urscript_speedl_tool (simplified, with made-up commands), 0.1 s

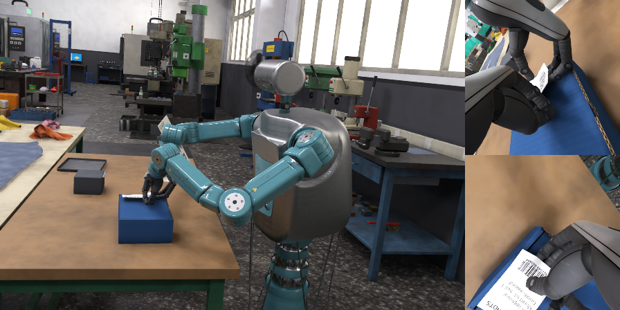R -247 475 1535, -67 72 -18, 70 69 18, 21, tips 15 28 124, 21 66 126, 4 63 125. L -237 486 1459, -10 99 3, 47 8 -88, 0, tips 13 -48 121, 23 -48 124, 3 -52 125. Base. Camera 577, 2 20 98, 100 -9 0

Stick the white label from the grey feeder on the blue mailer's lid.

right: speedl(in_tool([0.000, 0.000, 0.000, 0.00, 0.00, 0.00]), a=5)
right: rq_move(178)
right: set_thumb([0.000, 0.000, 0.000])
right: set_index([-0.005, -0.010, -0.004])
right: set_middle([0.000, 0.000, 0.000])
left: speedl(in_tool([-0.035, -0.013, 0.002, -0.09, -0.03, -0.03]), a=5)
left: rq_move(233)
left: set_thumb([-0.003, 0.014, 0.003])
left: set_index([0.000, 0.000, 0.000])
left: set_middle([-0.002, -0.009, -0.001])
set_base([0.000, 0.000, 0.00])
